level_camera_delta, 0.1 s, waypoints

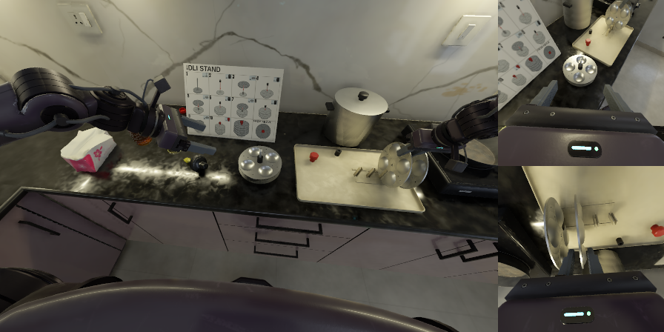R 516 434 394, 5 92 38, -99 0 12, 24. L -119 334 358, 70 64 31, 40 0 -92, 90. Base. Head 6 52. Camera 1448, 0 79 62, 100 0 0

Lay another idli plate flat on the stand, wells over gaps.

R499500501500500500476 L500500500499499500501 B500500500
